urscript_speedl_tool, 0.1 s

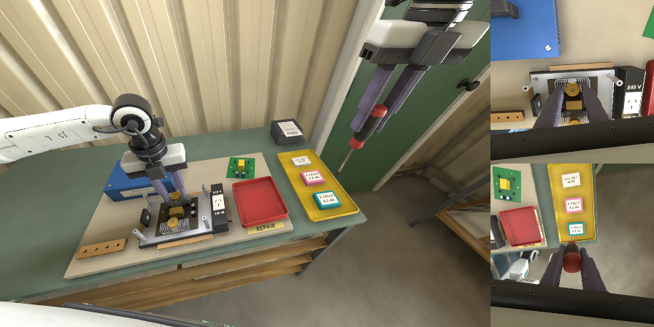R 257 187 302, 0 100 0, 100 0 -6, 29. L -209 410 277, -1 100 0, 96 1 29, 37. Base. Head 8 45. Camera 496, 0 71 71, 100 0 0

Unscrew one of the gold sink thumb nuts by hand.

speedl(in_tool([0.000, 0.000, 0.000, 0.00, 0.00, 0.00]), a=5) # right
rq_move(255) # right
speedl(in_tool([0.000, 0.000, 0.000, 0.01, 0.01, 2.20]), a=5) # left
rq_move(182) # left
set_base([0.000, 0.000, 0.00])
set_head([0.00, 0.00])
